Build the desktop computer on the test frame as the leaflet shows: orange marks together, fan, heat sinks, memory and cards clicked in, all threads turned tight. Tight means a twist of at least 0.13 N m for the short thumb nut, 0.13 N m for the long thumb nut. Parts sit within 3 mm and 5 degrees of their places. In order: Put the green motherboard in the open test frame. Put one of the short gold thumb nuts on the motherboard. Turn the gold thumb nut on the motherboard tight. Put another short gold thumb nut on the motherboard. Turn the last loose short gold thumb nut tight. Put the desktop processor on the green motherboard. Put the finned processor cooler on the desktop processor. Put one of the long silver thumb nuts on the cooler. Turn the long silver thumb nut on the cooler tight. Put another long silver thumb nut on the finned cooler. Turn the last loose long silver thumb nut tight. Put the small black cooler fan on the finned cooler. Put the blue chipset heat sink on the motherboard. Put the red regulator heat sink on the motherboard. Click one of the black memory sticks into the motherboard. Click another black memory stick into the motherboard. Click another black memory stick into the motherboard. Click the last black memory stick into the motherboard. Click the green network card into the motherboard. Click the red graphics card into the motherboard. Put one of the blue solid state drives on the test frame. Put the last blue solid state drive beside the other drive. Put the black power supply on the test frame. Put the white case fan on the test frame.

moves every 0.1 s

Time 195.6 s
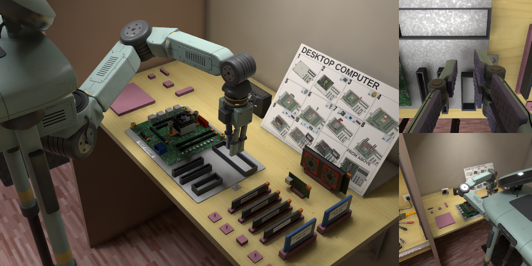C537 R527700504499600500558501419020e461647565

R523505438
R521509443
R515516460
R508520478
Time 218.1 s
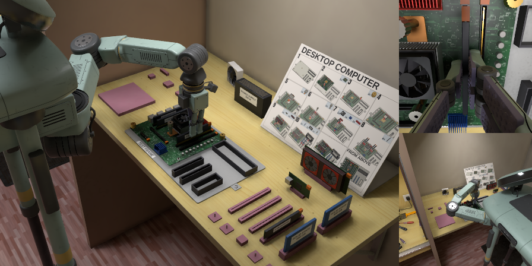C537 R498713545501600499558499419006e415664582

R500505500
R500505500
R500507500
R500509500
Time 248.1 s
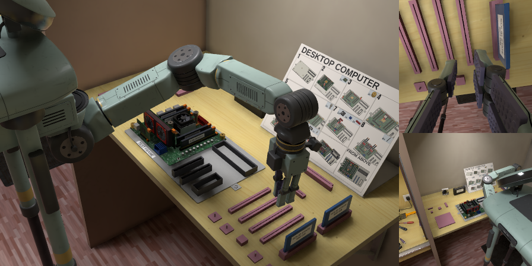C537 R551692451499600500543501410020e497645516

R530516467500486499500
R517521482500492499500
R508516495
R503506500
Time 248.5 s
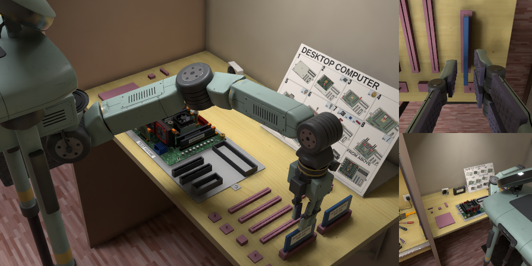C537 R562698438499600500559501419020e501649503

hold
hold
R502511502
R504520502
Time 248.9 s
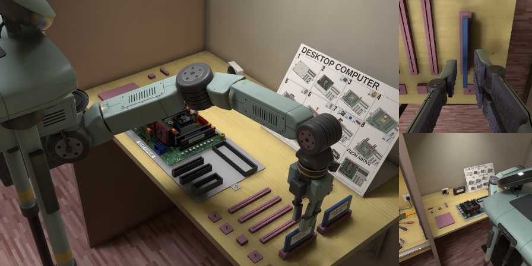C537 R562700438500600500558500419020e501650504

R503524502
R501520501499500499480
R500512500
R500505500500500500500
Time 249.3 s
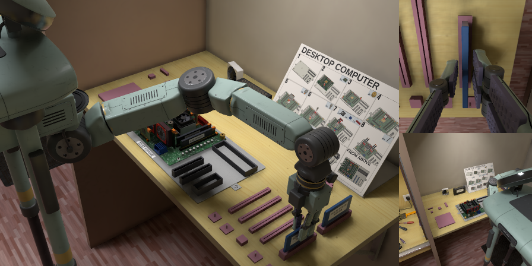C537 R563708439501600499558499419015e502654506

hold
hold
R500500500
hold
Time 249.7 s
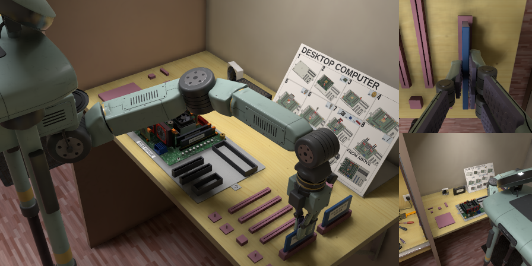C537 R563709439500600500558500419006e502654506

hold
R499489501
R496478504
R483476517
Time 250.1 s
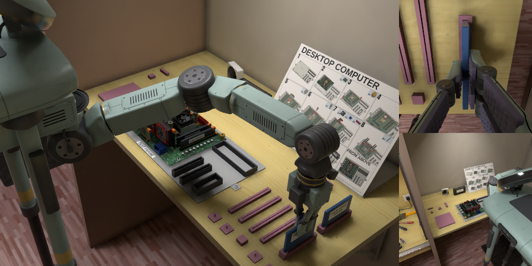C537 R562704439501600499559499419006e501652506

R469480533
R461487543
R456493546
R454497547e470495556
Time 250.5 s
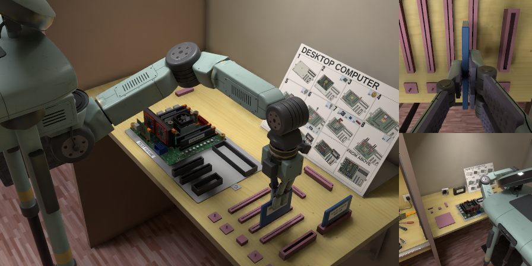C537 R547698456502600500558499419006e492645528

R453497548e471510556
R453497549e467513554
R454497548e462507548
R454497547e457503544
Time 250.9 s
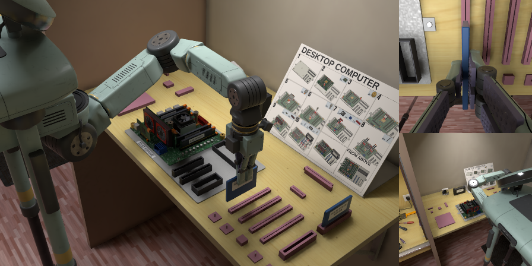C537 R527697476501600499558499419006e477648552

R454497547e452504542
R453497549
R454497548e440501535
R454500548e437505531
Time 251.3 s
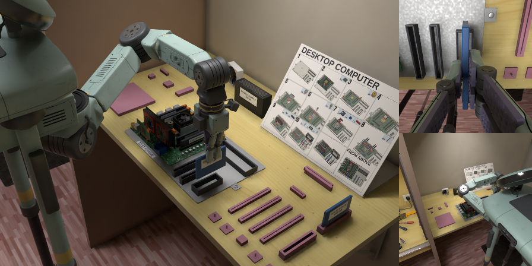C537 R507696497501600499558499419006e454649569

R457504544e441513526
R469513532
R483518518
R493514507
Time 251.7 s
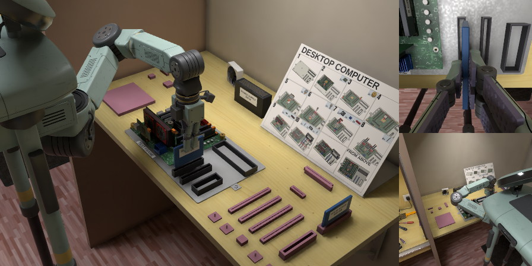C537 R494700511501600500558499419006e435655578

hold
hold
hold
R501501500
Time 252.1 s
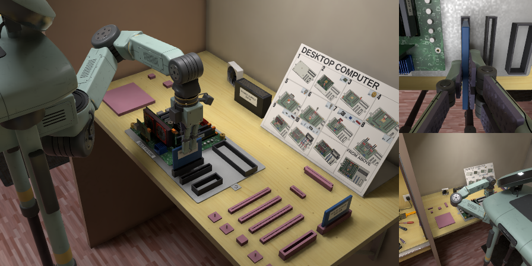C537 R493702511500600500558500419006e434656578

R501503500
R501504500
R500504500
R500505500
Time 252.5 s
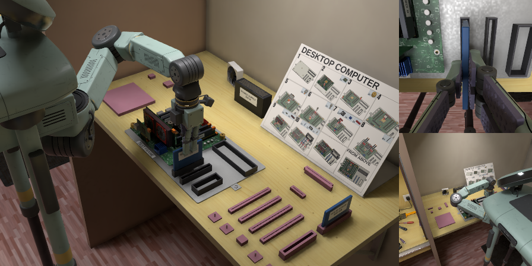C537 R494703511500600500558500419006e434657578

R500505500
R500505500500500501500
R500505500
R500505500
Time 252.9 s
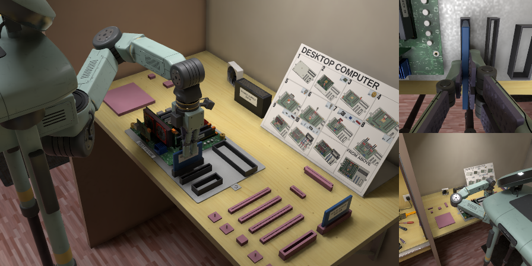C537 R494706511499600500558500419006e435657578

R499505500
R500505500
R500505500
R500505500
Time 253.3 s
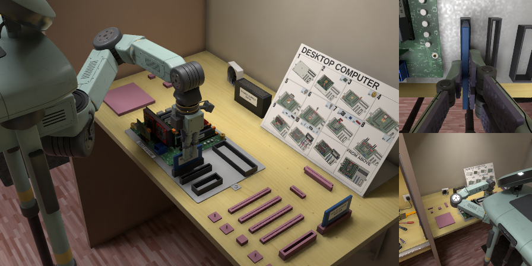C537 R494708511499600500558500419006e435658578

R500505500
R500503500
R500502500
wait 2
R500501500
R500501500500500500510
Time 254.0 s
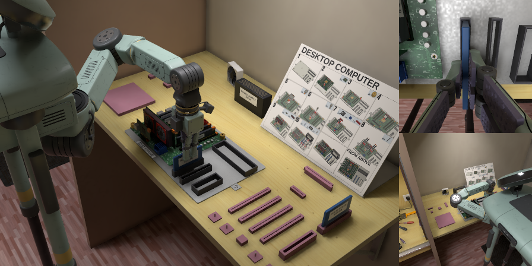C537 R494709511500600500558500419006e435659579

R500501500500500500508
hold
hold
R500498500
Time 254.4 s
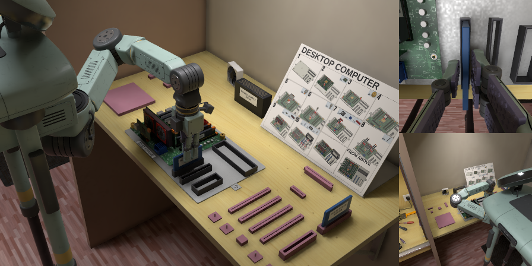C537 R494709511500600500558500419014e435659579

R500490500
R501481499
R509476492
R520478483500500500506
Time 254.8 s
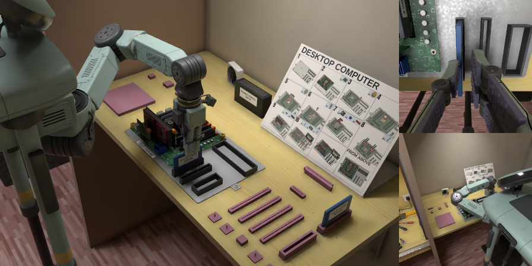C537 R496701509500600500558500419014e437655577

R533486473e544485482
R543493464e555487475
R547498459e558490470
R548500459
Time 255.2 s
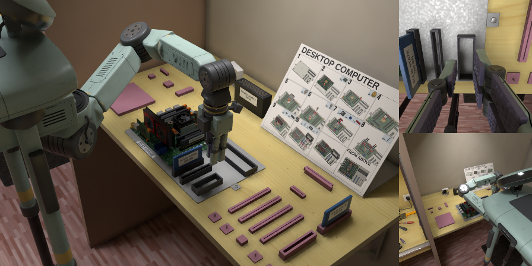C537 R514698493499600500558501419020e458649567

R548501459
R548501459
R548501459
R549501458
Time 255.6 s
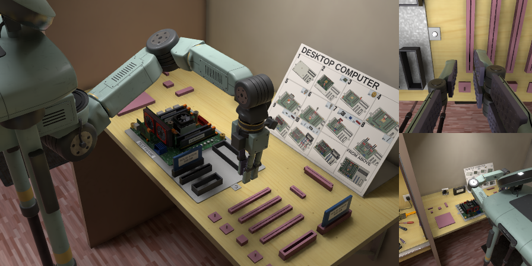C537 R535698475499600500559501419020e479647549

R548501459e538506454
R548501459
R549502459
R549502460
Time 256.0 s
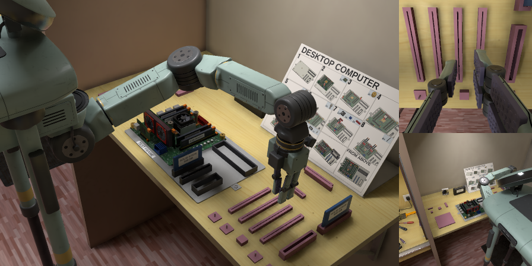C537 R555698457499600500558501419020e494649527

R548502460
R546501461
R539501467
R529502476
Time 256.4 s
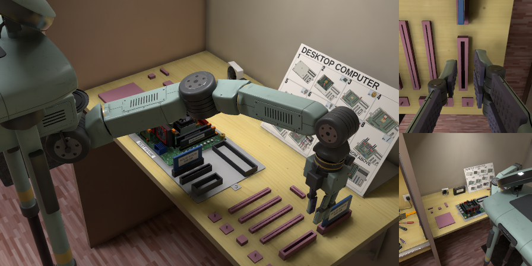C537 R572698442499600500559501419020e503653499

R517501489500499498500
hold
hold
hold
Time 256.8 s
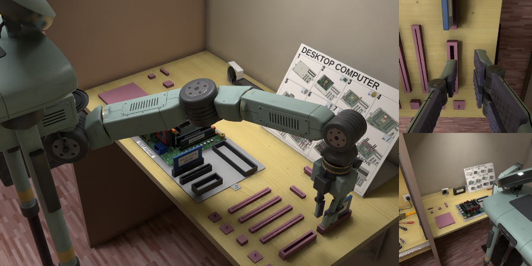C537 R575698440500600500559500419020e503654492

hold
hold
B504501500
B516504500
R501501500 B531509500
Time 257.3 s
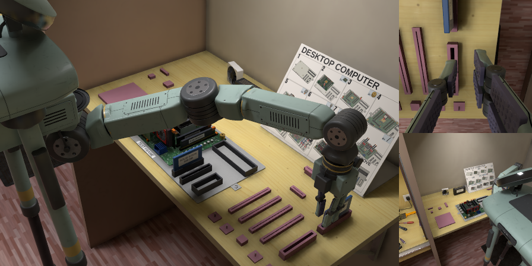C537 R577698442500600500559500419020e505654494

B542512500
B543513500
B536510500
B521506500
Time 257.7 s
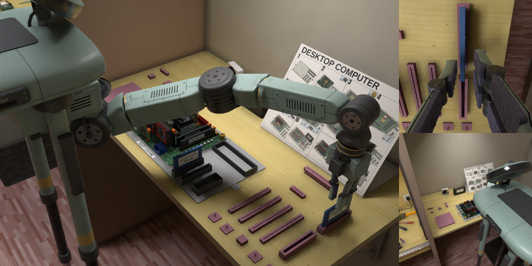C537 R587699455500600500559500419020e516654508

hold
hold
hold
hold
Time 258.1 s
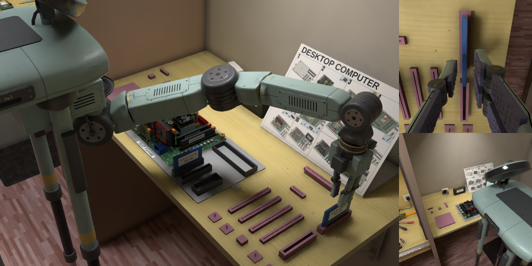C537 R589698457500600500559500419020e517654509

hold
hold
hold
R502509502
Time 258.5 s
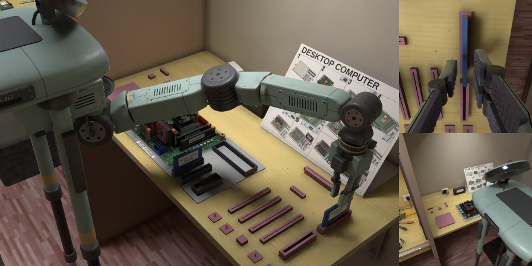C537 R589699458500600500559500419020e517654509

R503519503500501500500
R502523503
R501520501500500500480
R500512501
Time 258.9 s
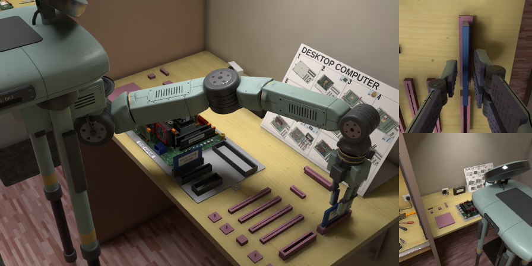C537 R590708459500600500559500419018e518658512

R500506500
hold
hold
hold
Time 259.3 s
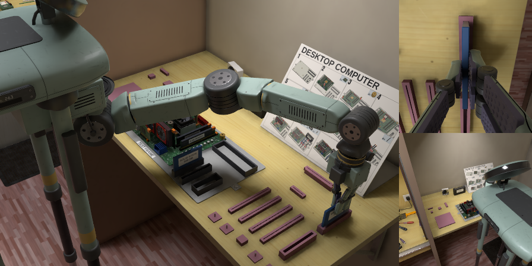C537 R590708459500600500559500419006e518658512

hold
hold
R499489501
R495478503
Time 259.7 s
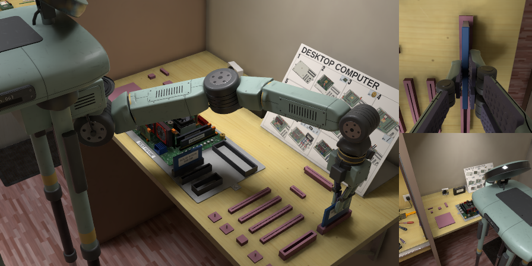C537 R590705459500600500559500419006e518658512

R478475511
R459479520
R448487526
R441492529
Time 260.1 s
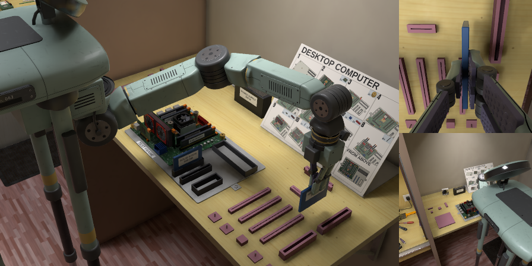C537 R572698468502600500559499419006e513650531

R439496530
R440497530
R440497529
R439496529
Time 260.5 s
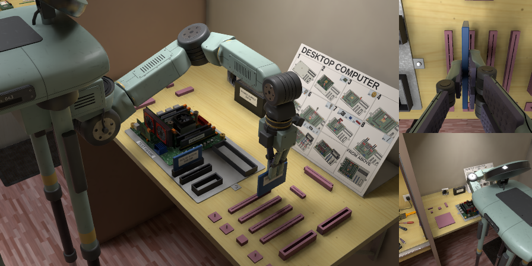C537 R546697480502600500559499419006e501645554

R439496530e465497543
R441497529
R441497529
R440497529
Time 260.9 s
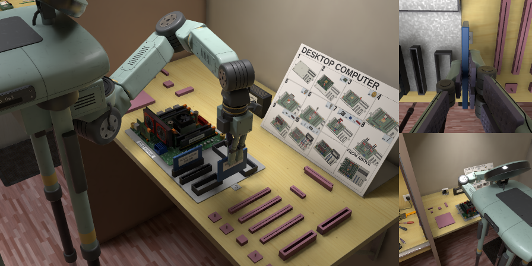C537 R521695493501600500559499419006e484643572

R440500529
R445504527e459511531
R461512519
R478518511
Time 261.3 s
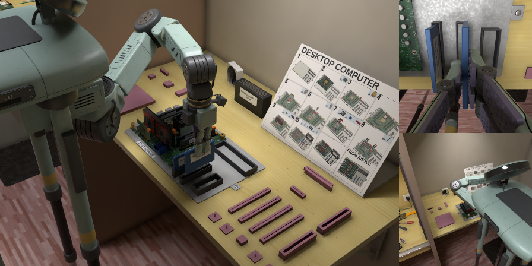C537 R501699503501600500559500419006e467646585

R490515504
R497505501
hold
hold
R500501499
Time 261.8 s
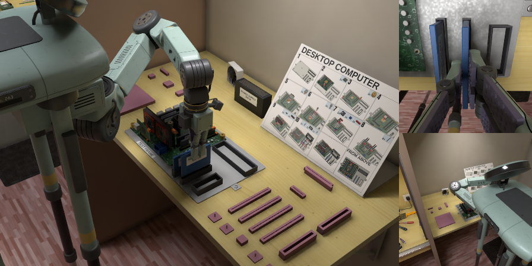C537 R500701504500600500559500419006e466648587

R500503498
R499504498500500501500
R499504500
R500505500
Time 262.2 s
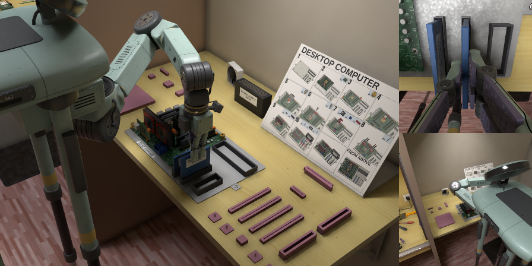C537 R499703503499600500559501419006e466648587

R500505500
R500505500
R500505500
R500505500
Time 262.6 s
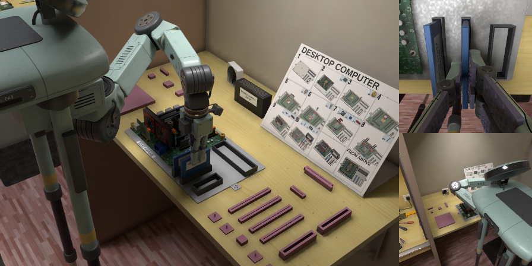C537 R500705503499600500559501419006e467649587

R500505500
R500505500
R500505500
R500505500
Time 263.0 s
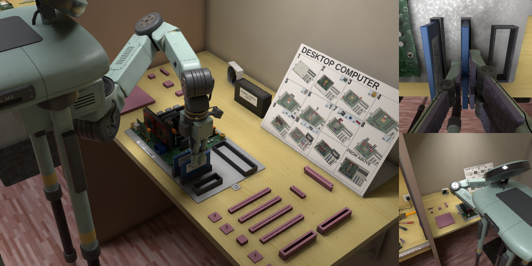C537 R500708503499600500559501419006e467650587

R500504500
R500503500
R500502500
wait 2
R500501500
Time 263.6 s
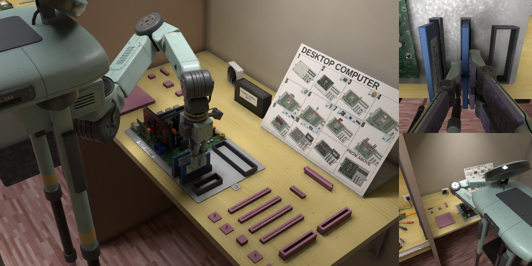C537 R500708503500600501559501419006e467650587

R500500500500500500510
R500500500499500500508
hold
hold
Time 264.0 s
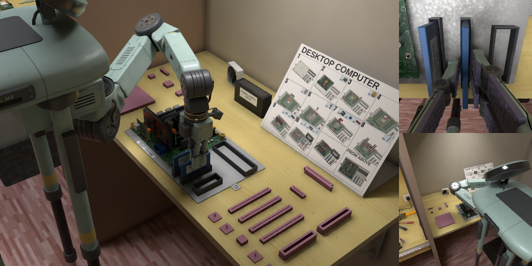C537 R500708503500600500559500419014e467651587

R500499500
R500490500
R501481502500501500500
R506476512500506500500
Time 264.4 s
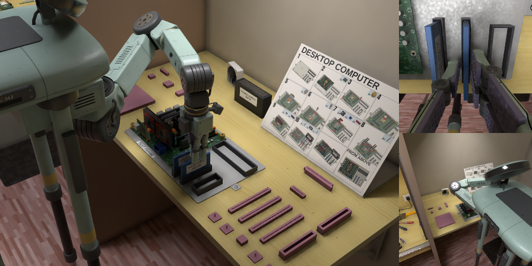C537 R500703504500600500558500418014e466649587

R513475525500512500540e489510508
R521481540500519500540e483516512
R527489551500525500540e473508512
R529494556501527500537e470499509
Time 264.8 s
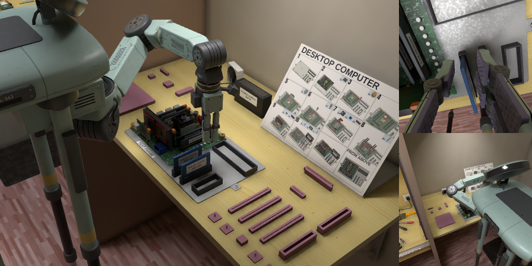C537 R510696522499600499531499405031e458653592

R530495558501528500500e474496506
R531495558501528500500e483499504
R530496556501527499500e488498502
R530496558501528499500e492498501
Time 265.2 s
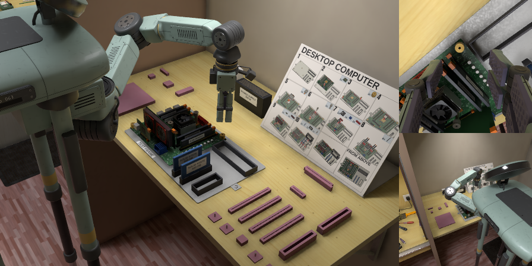C537 R523694546499600499490499401056e449653594

R530495558501528499500e498501501
R531495557501528499500e503495498
R531496556501527499500e508496497
R531495558501528499500
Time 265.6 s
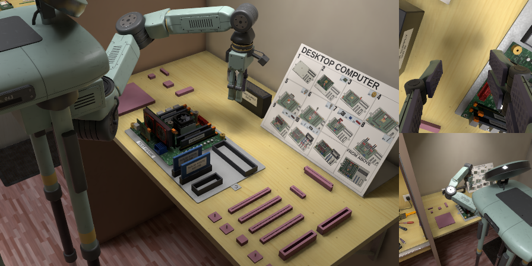C537 R536691571499600499451499413056e451652594

R530497556501527499500
R530500557501527499500e520495493
R528504552501525499500e521493491
R520511536502518499500e516503495
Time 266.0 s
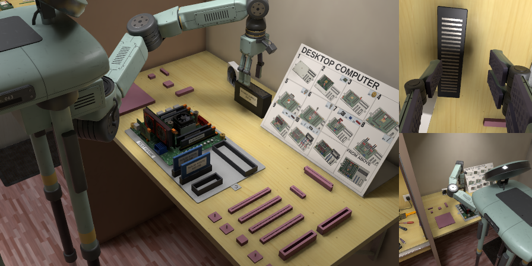C537 R547692593499600499423498437056e459652591

R512518520502510499500
R506514509501504499500
hold
hold
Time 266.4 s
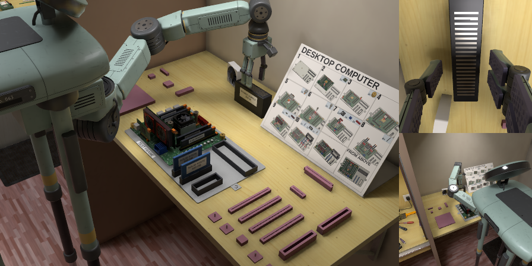C537 R549696597500600499419499442056e462655591

R500500500501500500500
R500502500
R500512500
R499524500
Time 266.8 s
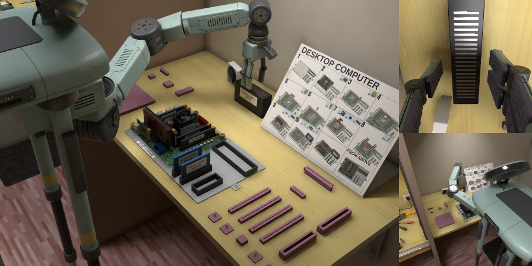C537 R549699597500600500419500442056e461656591

R499529500
R499525499500500500473
R500515500
R500507500
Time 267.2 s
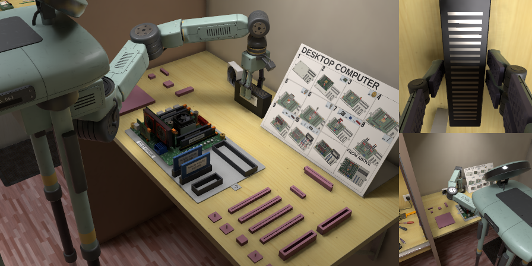C537 R549708597500600500419500442047e460661593

hold
hold
hold
hold
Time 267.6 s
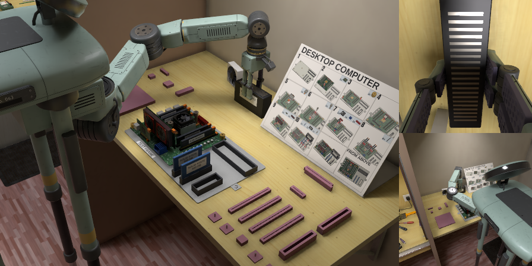C537 R549709597500600500419500442040e460661593

hold
R498483498
R494465494
R483452484
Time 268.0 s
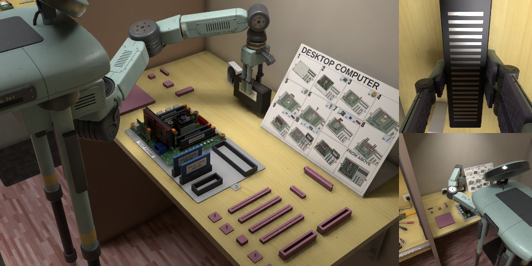C537 R547700595500600500419500441040e459658593

R472450472
R466461461
R464474452500500500500
R466487445
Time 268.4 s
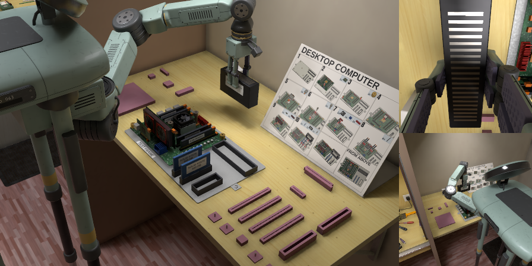C537 R533687577500600501419501441040e448649593

R471495441
R479500439
R486503437
R494505434
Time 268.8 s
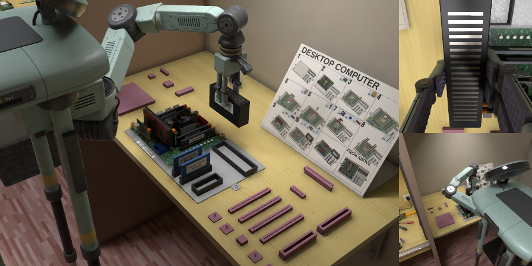C537 R525688554500600501419501441040e445645592

R500507435
R507512436
R511518442e545506488
R510523460e539521495
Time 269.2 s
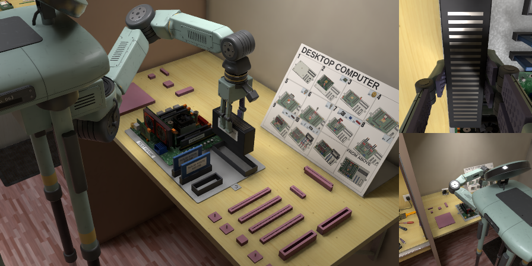C537 R527695525500600501419500442040e460643587

R506525476
R502515491
hold
hold
R500498500
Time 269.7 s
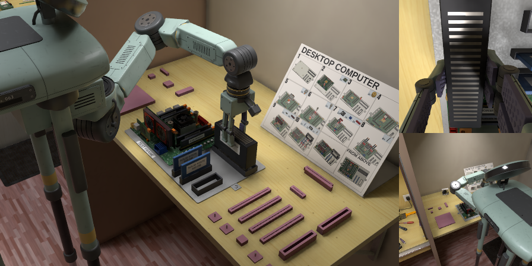C537 R528701522500600500419500441040e466649587

R500500500
R500501500
R500502500
R500503500
